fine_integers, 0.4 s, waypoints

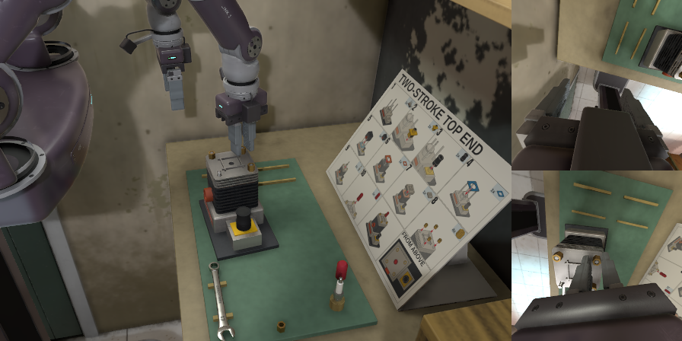R 430 90 172, 0 0 -100, 93 38 0, 21. L 302 267 220, 0 0 -100, 9 -100 0, 94. Base. Camera 291 -697 677, 17 80 -58, 98 -21 0
42958,8974,17227,17529,26061,-55,2127,30157,26739,21972,-31373,-1446,-12,9400,0,0,0

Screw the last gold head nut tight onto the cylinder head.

42952,5913,20309,14720,27736,-170,2127,30110,26762,21972,-31360,-1445,-14,9400,-11,-12,0
